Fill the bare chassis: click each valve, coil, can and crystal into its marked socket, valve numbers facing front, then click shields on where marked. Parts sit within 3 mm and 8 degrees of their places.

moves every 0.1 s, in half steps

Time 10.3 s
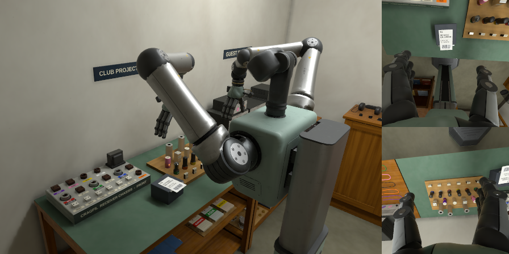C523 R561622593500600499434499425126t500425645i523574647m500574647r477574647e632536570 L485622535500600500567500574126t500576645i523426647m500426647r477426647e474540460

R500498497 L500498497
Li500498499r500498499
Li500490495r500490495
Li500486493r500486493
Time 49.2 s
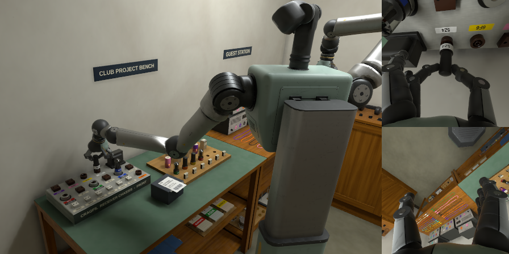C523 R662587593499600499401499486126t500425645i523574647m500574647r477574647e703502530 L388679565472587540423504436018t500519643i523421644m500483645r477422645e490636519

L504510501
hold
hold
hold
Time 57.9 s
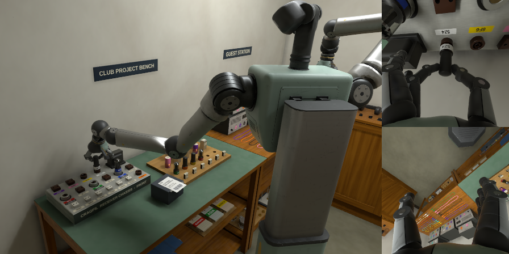C523 R662587593499600499401499486126t500425645i523574647m500574647r477574647e703502530 L388680565472587540423505437018t500519643i523420644m500483645r477422645e490636518

L503492500
L500484500
L501480499
L503480497
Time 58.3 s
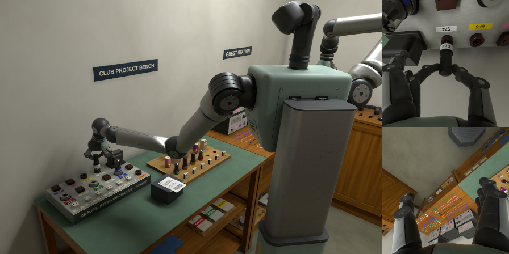C523 R662587593499600499401499486126t500425645i523574647m500574647r477574647e703502530 L388677565471588539423503436018t500519643i523422645m500483645r477422645e490636518

L503484497
hold
hold
hold
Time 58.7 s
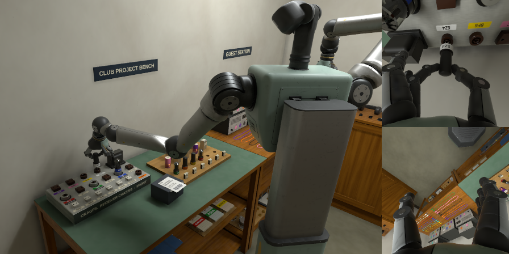C523 R662587593499600499401499486126t500425645i523574647m500574647r477574647e703502529 L388676565471588539423503436018t500519643i523422645m500483645r477422645e490636518

hold
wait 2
L500500497
L499504499
L500506500
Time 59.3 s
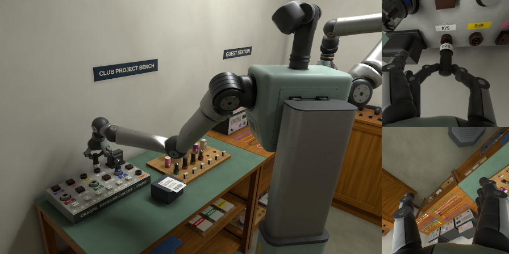C523 R662587593499600499401499486126t500425645i523574647m500574647r477574647e703502530 L388677565471588539423503436018t500519643i523422645m500483645r477422645e490636518

L501508499
L501510499
L501514499
L501512499
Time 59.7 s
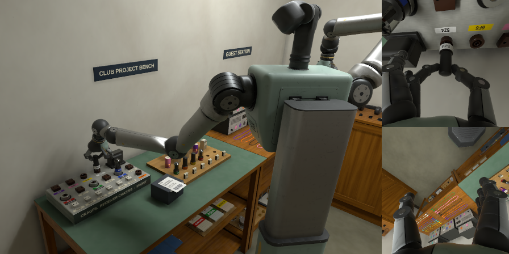C523 R662587593499600499401499486126t500425645i523574647m500574647r477574647e703502530 L388679565471587539423503436018t500519643i523420644m500483645r477422645e490636518

L501512499
hold
hold
hold
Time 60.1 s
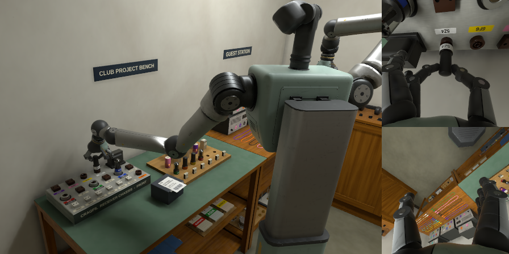C523 R662587593499600499401499486126t500425645i523574647m500574647r477574647e703502530 L388679565472587540423505436018t500519643i523420644m500483645r477422645e489635518

hold
L503500500
L503494500
L500486500
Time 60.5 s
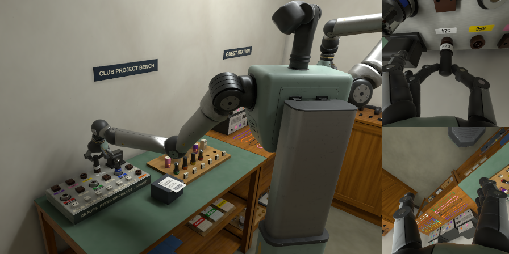C523 R662587593499600499401499486126t500425645i523574647m500574647r477574647e703502530 L388679565472588539423504436018t500519643i523421644m500483645r477422645e489636518

L501480499
L503480497
L503486497
hold
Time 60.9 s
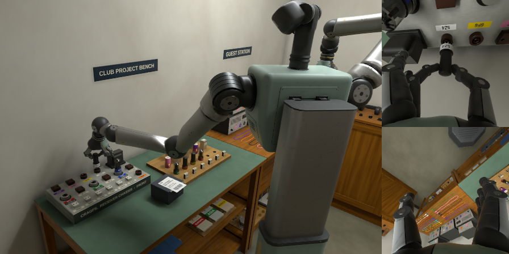C523 R662587593499600499401499486126t500425645i523574647m500574647r477574647e703502529 L388676565471588539423503436018t500519643i523422645m500483645r477422645e490636518

hold
hold
hold
L501496499
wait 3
L504500499
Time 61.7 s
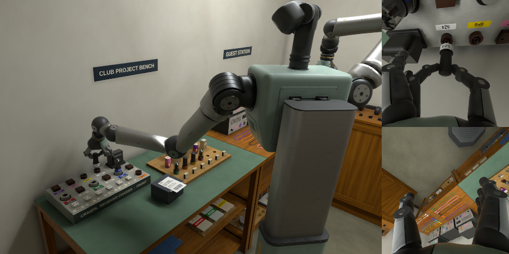C523 R662587593499600499401499486126t500425645i523574647m500574647r477574647e703502530 L388676565471588539423503436018t500519643i523422645m500483645r477422645e490636518

L506502500
L504506501
L503506500e503498506
L501510499
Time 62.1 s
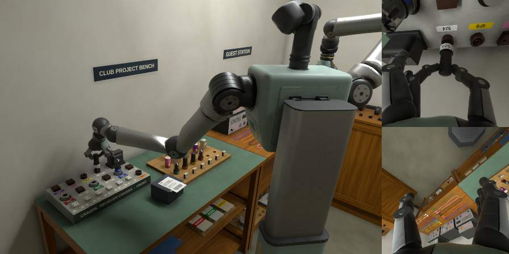C523 R662587593499600499401499486126t500425645i523574647m500574647r477574647e703502530 L388677566471588539423503436018t500519643i523422645m500483645r477422645e490636519

L501514499
L501514496
L503512497
hold
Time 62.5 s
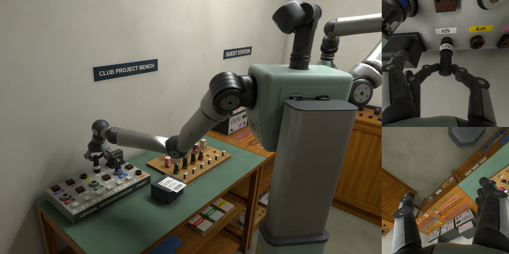C523 R662587593499600499401499486126t500425645i523574647m500574647r477574647e703502530 L388679565472587539423504436018t500519643i523421644m500483645r477422645e490635518

L503508503
hold
hold
L503500503
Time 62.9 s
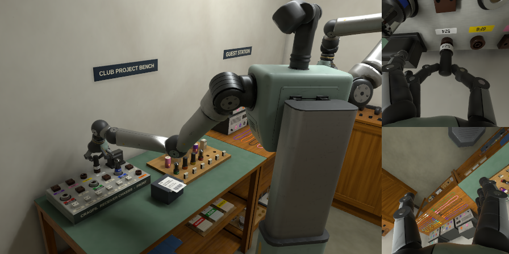C523 R662587593499600499401499486126t500425645i523574647m500574647r477574647e703502530 L388679565473587540423505436018t500519643i523421644m500483645r477422645e490635519

L503494503
L501486501
L503480500
L503480497
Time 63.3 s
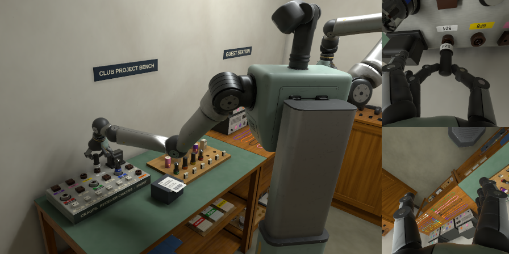C523 R662587593499600499401499486126t500425645i523574647m500574647r477574647e703502530 L388677566472588539423503436018t500519643i523422645m500483645r477422645e490635519

L503484497
hold
Lt500465480m500550461r500501500
hold
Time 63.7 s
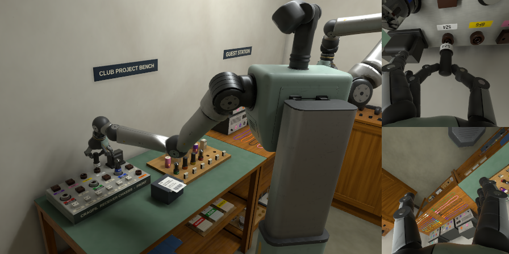C523 R662587593499600499401499486126t500425645i523574647m500574647r477574647e703502530 L388676566471588539423503436018t500519643i523422645m500483645r477422645e490635519

hold
L500500497
L499502496
L501504496
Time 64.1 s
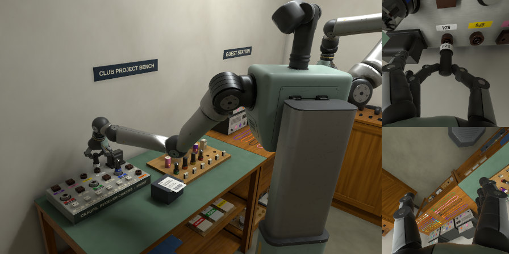C523 R662587593499600499401499486126t500425645i523574647m500574647r477574647e703502530 L388676565471588539423503436018t500519643i523422645m500483645r477423645e490635519

L503506497t500467481i500501501m500548464
L501508499t500472486i500502501m500543472r500501501
L501506499t500477490m500536479r500502501
L501504499t500483494m500529486
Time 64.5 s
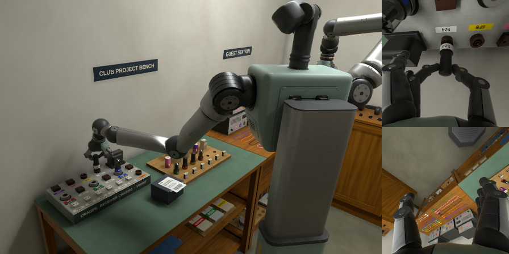C523 R662587593499600499401499486126t500425645i523574647m500574647r477574647e703502530 L388678565471588539423503436019t500519643i523424646m500483645r477424646e490636518

L501504499t500485495m500525489r500501500
L501506499t500486496i500499500m500522491r500499500
L501508499t500488496m500519492
Lt500490497m500516494
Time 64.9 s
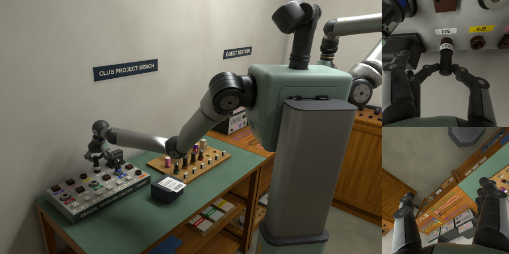C523 R662587593499600499401499486126t500425645i523574647m500574647r477574647e703502530 L388680565471588539423503436020t500521644i523424646m500483645r477423645e490636518

Lt500492497m500513495
Lt500493498m500510496
Lt500495498m500508497
Lt500495499
hold
L501498499t500485494i500494497m500522490r500495497
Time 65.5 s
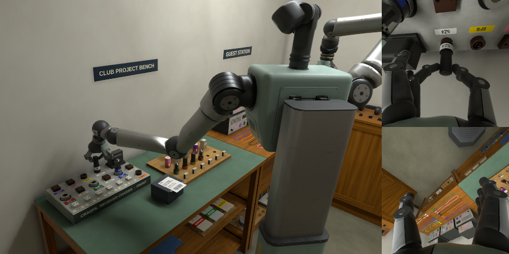C523 R662587593499600499401499486126t500425645i523574647m500574647r477574647e703502530 L388680565471588539423503436021t500521645i523424646m500482645r477423646e490636518

L501500499t500472486i500492496m500539476r500493497
L501506499t500462477i500494497m500550461r500496498
L504518499i500497498r500501500
L504528499i500498499
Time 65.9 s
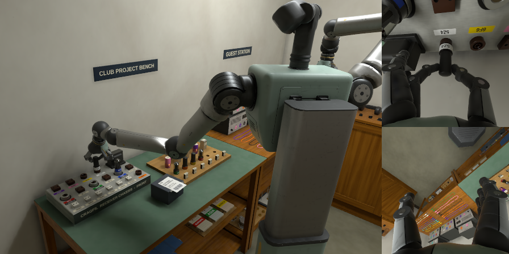C523 R662587593499600499401499486126t500425645i523574647m500574647r477574647e703502530 L388681565470587539423503436018t500518643i523422645m500483645r477419644e490636518

L504534501i500499500r500503501
L503536500r500502501
L501536501
hold
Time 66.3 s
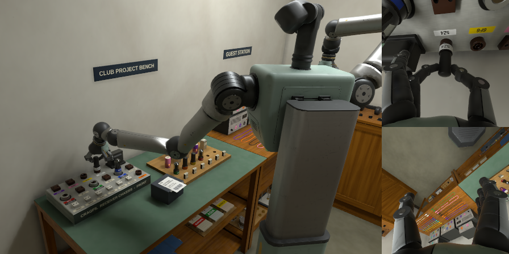C523 R664588593499600499401499486126t500425645i523574647m500574647r477574647e703502530 L388681565470587540423502436018t500518643i523423646m500482644r477421644e490636517

hold
hold
L501522501
L503508500t500467481i500499499m500549465r500502501
L501500501t500472485i500499499m500544472
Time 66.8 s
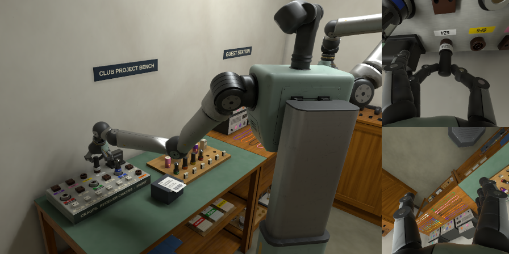C523 R663588593499600499401499486126t500425645i523574647m500574647r477574647e703502530 L388681565471587539423503436018t500518643i523424646m500482645r477421644e490636517

L503492500t500475488m500540477
Lt500477490m500537480
L501492499t500478490m500534482
Lt500480491m500532484
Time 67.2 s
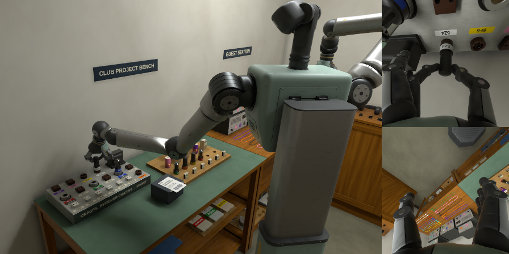C523 R662587593499600499401499486126t500425645i523574647m500574647r477574647e703502530 L388681565471588539423503436019t500519643i523424646m500483645r477422645e490636518

Lt500481492m500529486
L500494500t500486495m500522491
L500496500t500495499i500499500m500508498
Lt500501500i500501500m500501500
L500486500i500500499m500500499
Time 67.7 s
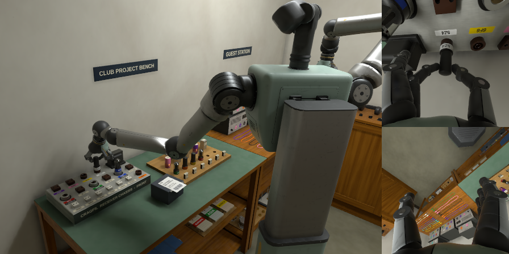C523 R662587593499600499401499486126t500425645i523574647m500574647r477574647e703502530 L388681565471588539423503436022t500521644i523425646m500481646r477422645e490636517

L503472500i500500499m500500499
L510458501t500500499i500499500m500500499
L524454507t500502499m500498500
L551464517t500504500i500496499m500495501r500497499
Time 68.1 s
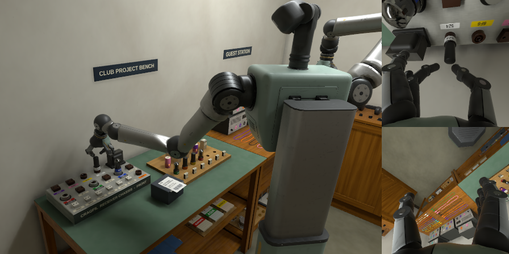C523 R662587593499600499401499486126t500425645i523574647m500574647r477574647e703502530 L391672567471587539423503436024t500522643i523423645m500480645r477422645e492636519

L575478527t500503501i500486493m500497501r500487493
L589490536499498499500t500506501i500483491m500494501r500483491
L596496540i500484490m500495501r500482488
L599500540499498499500t500505501i500487491r500488491
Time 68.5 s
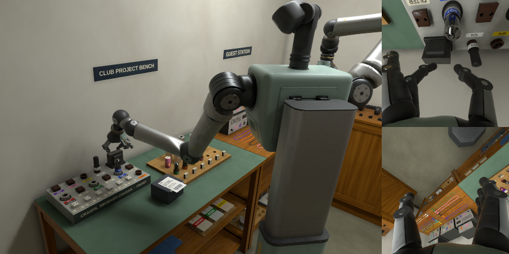C523 R662587593499600499401499486126t500425645i523574647m500574647r477574647e703502530 L411670575471588538424503435035t500527644i523406636m500474647r477404635e505642520

L597500538497498497500i500490492m500497500r500495496
L597498538497496497500r500497497
L596498540497496497500i500497497
L596500540497496497500i500497497r500495495
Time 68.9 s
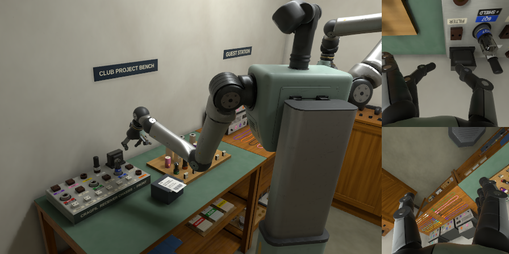C523 R662587593499600499401499486126t500425645i523574647m500574647r477574647e703502530 L432670584471589534426502432039t500529645i523400632m500472646r477402633e515648513

L596500540497496497500
L597500538497496497500
L596500540497496494500
L596500540497496494500
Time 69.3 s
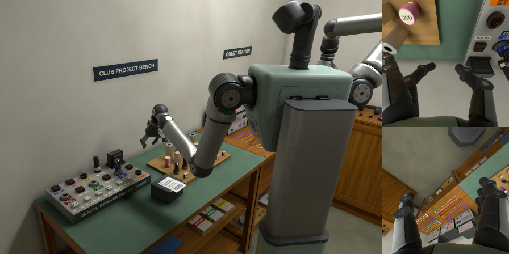C523 R662587593499600499401499486126t500425645i523574647m500574647r477574647e703502530 L453670593472591531429502430039t500529645i523400631m500472646r477398629e516650505

L596500540496496496500
L597500538497496497500e472496494
L595498538497496497500
L597500538496496496500
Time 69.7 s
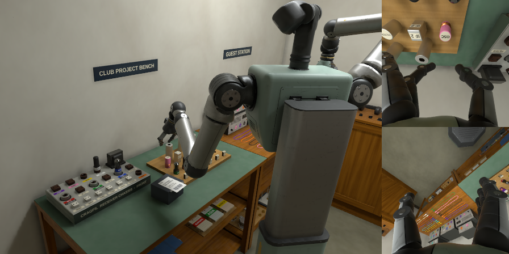C523 R662587593499600499401499486126t500425645i523574647m500574647r477574647e703502530 L474670602472592527432501427039t500529645i523400631m500472646r477398629e510649503

L596500540497496494500
L596502540
L596504540499498496500
L597508538497498497500
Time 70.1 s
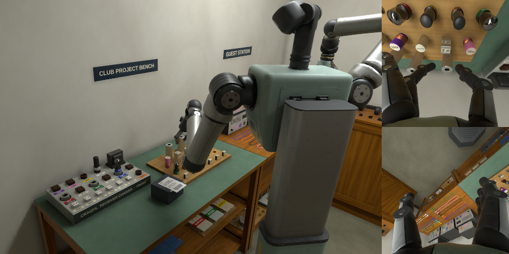C523 R662587593499600499401499486126t500425645i523574647m500574647r477574647e703502530 L496671611474593524434501425039t500529645i523400631m500472646r477398629e508647510

L595510538497498497500
L595516538500498497500
L592522536500498497500
L578530530
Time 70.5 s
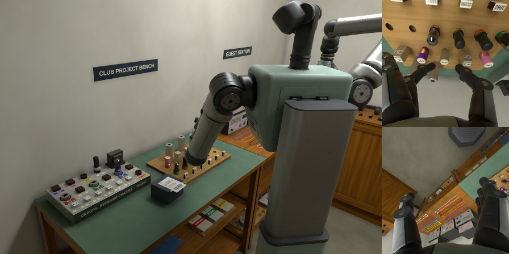C523 R663587593499600499401499486126t500425645i523574647m500574647r477574647e703502529 L516676619474594523435501424039t500529645i523400631m500472646r477398629e511644519

L562536526
L537536514
L517534506
L506526500
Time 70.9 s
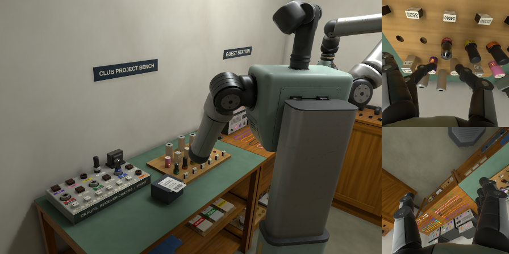C523 R663587593499600499401499486126t500425645i523574647m500574647r477574647e703502529 L524684622475594523435501424039t500529645i523400631m500472646r477398629e514644523

L500516497
L497506497
hold
hold
hold
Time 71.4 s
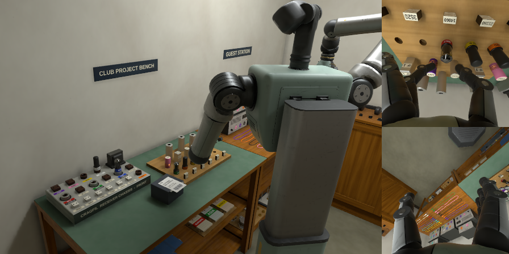C523 R663587593499600499401499486126t500425645i523574647m500574647r477574647e703502529 L524685622475594523435501424039t500529645i523400631m500472646r477398629e514644522

hold
hold
L497500497
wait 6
L497510497
L497522497t500498500i500498498m500501500
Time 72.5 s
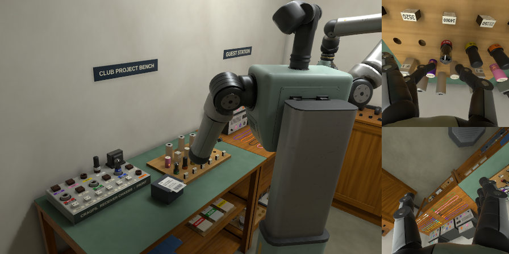C523 R663587593499600499401499486126t500425645i523574647m500574647r477574647e703502529 L523687622475594523435501424039t500529645i523400631m500472646r477398629e514644522

L499530499t500497499m500504499
L499532499t500489497i500500499m500516496r500502502
L499526499t500497500i500497497m500502500r500499500
L500514497t500496500m500502501
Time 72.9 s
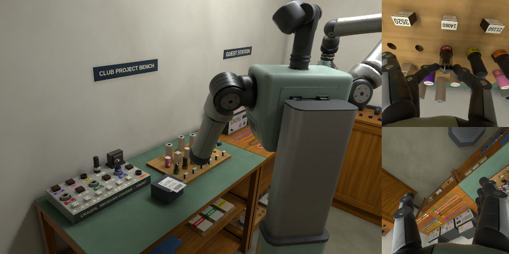C523 R663587593499600499401499486126t500425645i523574647m500574647r477574647e703502529 L523693622475594523435501424028t500524644i523402633m500479645r477398629e515645521

L500506497t500494499i500496496m500510498r500501501
Lt500477491i500499499m500534484r500505504
Lt500465481i500502502m500549466r500506505
Lt500469484i500505504m500543472r500506505
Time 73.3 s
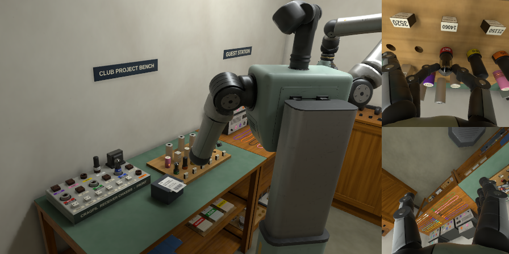C523 R663587593499600499401499486126t500425645i523574647m500574647r477574647e703502529 L523694622475594523435501424022t500521644i523404635m500482645r477402633e515645521

L499496499t500473488i500508506m500537479r500506505
L499490499t500480492i500508506m500530486r500506505
L499482499t500483494m500526489r500507505
L499470499r500507504
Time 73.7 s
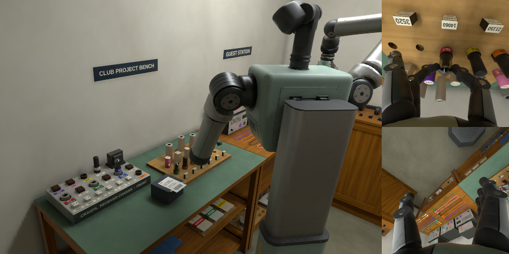C523 R663587593499600499401499486126t500425645i523574647m500574647r477574647e703502529 L523691622475594523435501424022t500521644i523412640m500481646r477409638e515645521

L499460496
L496448496i500500499m500527488r500506503
L490436490r500507504
L476426482i500501500r500507504
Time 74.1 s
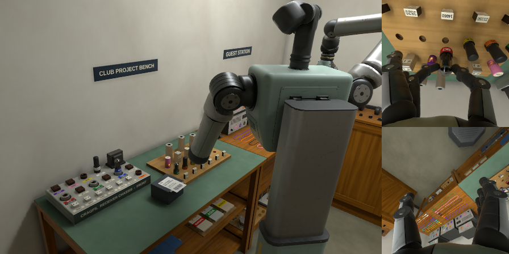C523 R663587593499600499401499486126t500425645i523574647m500574647r477574647e703502529 L522679621475594523435501424022t500522644i523413641m500481646r477417643e514644522

L459426467i500505503r500506503
L438438452t500480492i500507504m500529486
L421458440t500476490m500535482e475508457
L413478435t500472487i500503501m500540477r500502501e476510448
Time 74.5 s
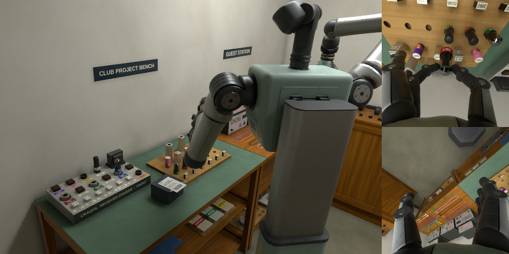C523 R663587593499600499401499486126t500425645i523574647m500574647r477574647e703502529 L507668611475594523435502424022t500521644i523419644m500481646r477421645e509645515

L410490435t500469484i500502501m500544471
L411498433t500466481i500502501m500548466
L410500432t500467482i500503501
L410498432500500500500t500472486m500542474r500502501
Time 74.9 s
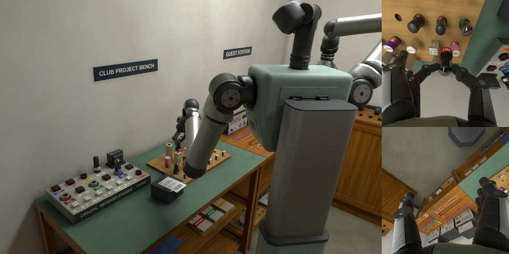C523 R662587593499600499401499486126t500425645i523574647m500574647r477574647e703502530 L488667596476594523435502424021t500520644i523422645m500482645r477422645e509649502

L408498433t500470485m500544472r500501500
L411498433t500467482m500548466
L411498433t500464479m500551461
L410498435
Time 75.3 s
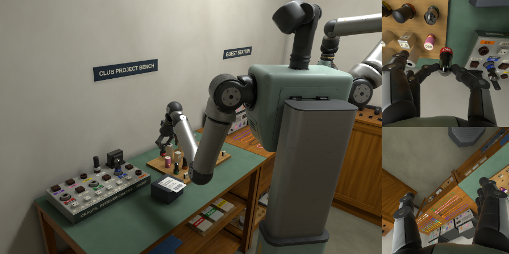C523 R662587593499600499401499486126t500425645i523574647m500574647r477574647e703502530 L468667582476594524434502425021t500520643i523423645m500482645r477424646e515651494

L410498435500500500500r500499500
L411498433
L410498435
L410498435
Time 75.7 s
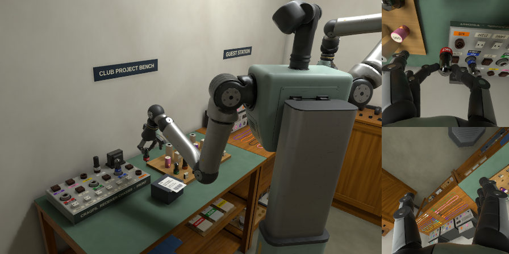C523 R662587593499600499401499486126t500425645i523574647m500574647r477574647e703502530 L448667567477594524434503425021t500520643i523423645m500482645r477422645e521652497

L408498433
L411498433500500500500
L408496433
L410496435
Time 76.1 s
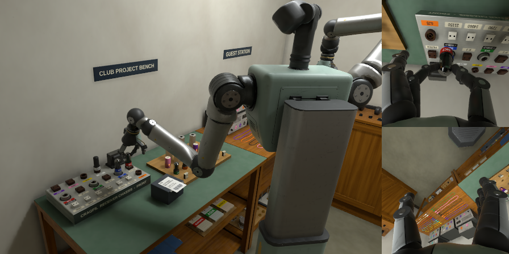C523 R662587593499600499401499486126t500425645i523574647m500574647r477574647e703502530 L428668553478594524434504425021t500520643i523423645m500482645r477423645e517650505

L411496433500498500500
L410498432
L408498430501500501500
L410498432
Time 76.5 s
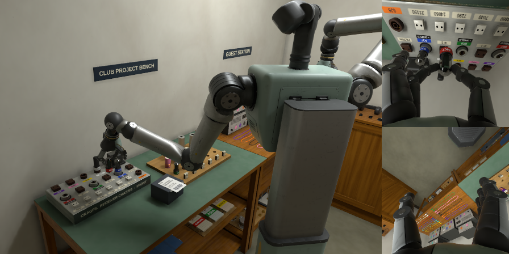C523 R662587593499600499401499486126t500425645i523574647m500574647r477574647e703502530 L409668538478594526434505425021t500520643i523423645m500482645r477423645e506646511

L411498433
L410498432
L411502430
L411504430500500500500
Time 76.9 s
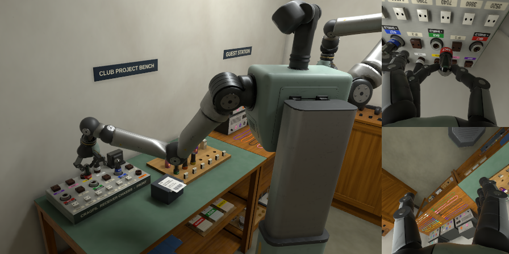C523 R662587593499600499401499486126t500425645i523574647m500574647r477574647e703502530 L389669524478594526434505425021t500520643i523423645m500482645r477423645e490639510

L415506435
L422510442
L437514450
L455518463
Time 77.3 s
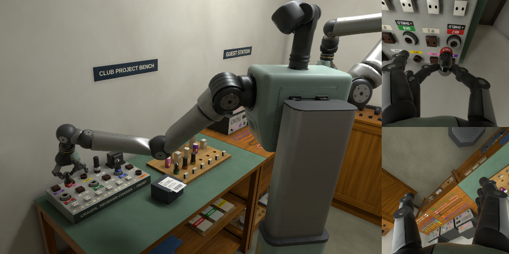C523 R662587593499600499401499486126t500425645i523574647m500574647r477574647e703502530 L373672512479594526434505425021t500520643i523423645m500482645r477423645e475629504

L475520477
L490518490
L499512496t500466481m500549464
Lt500471486i500503501m500544472r500503501
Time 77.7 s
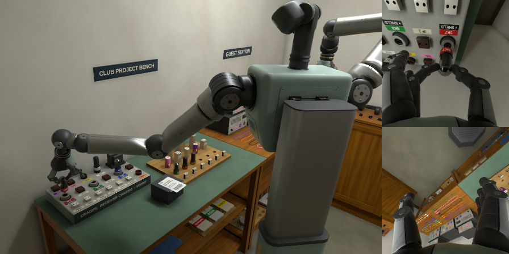C523 R662587593499600499401499486126t500425645i523574647m500574647r477574647e703502530 L370676510478594525434505425021t500520643i523423645m500482645r477423645e472627501

L503500497t500476489i500507503m500537479r500505502
Lt500482493i500506502m500530486
Lt500484494i500501501m500527488r500502500
Li500497499r500499499
Li500496498r500497499
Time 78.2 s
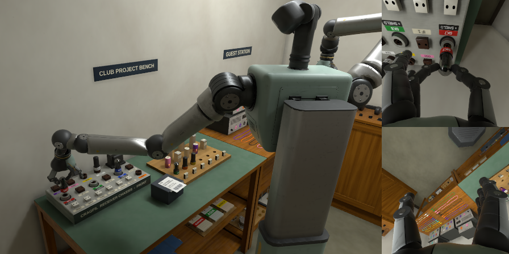C523 R662587593499600499401499486126t500425645i523574647m500574647r477574647e703502530 L370676510478594525434505425022t500521644i523426647m500481646r477427647e472627501

L504496499
L506494500i500497499r500497499
hold
hold
